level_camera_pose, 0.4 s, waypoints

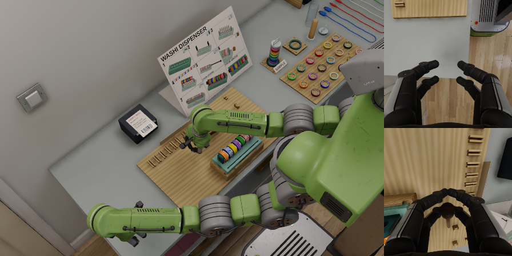R -52 1369 790, -16 97 17, -67 -23 71, 0, tips 18 -6 147, 18 6 147, -18 4 146, -18 -6 146. L -253 1287 433, 12 97 23, 68 9 -73, 35, tips 18 25 146, 18 -26 146, -18 -27 147, -18 26 146. Base. Camera 1462, -4 84 54, 100 5 0
R487842447484597517433477571000t500500500i500500500m500500500r500500500 L437822358512597523568509427035t500500500i500500500m500500500r500500500 B500500500

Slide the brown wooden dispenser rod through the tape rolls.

R486847445486598513429481568000t500505498i500493497m500499498r500501498 Li500499500m500499500
